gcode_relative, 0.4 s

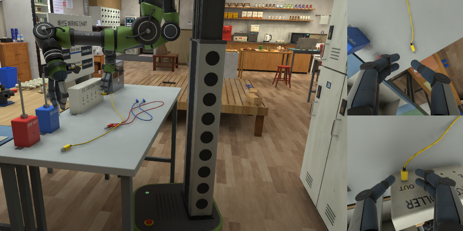R 382 -290 79, 19 20 -96, 18 96 23, 42, tips 0 -30 146, 12 29 147, -12 29 146. L 473 339 162, -1 0 -100, -56 83 1, 24, tips 0 21 145, 12 -20 146, -12 -20 146. Base. Camera 206 1325 437, -13 -94 -31, -99 12 3

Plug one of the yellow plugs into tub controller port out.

T1 G91 G1 X5.3 Y2.4 Z-22.1 A-9.5 B2.3 C1.0 S41.9
T2 G91 G1 X0.0 Y0.0 Z0.0 A0.0 B0.0 C0.0 S23.8
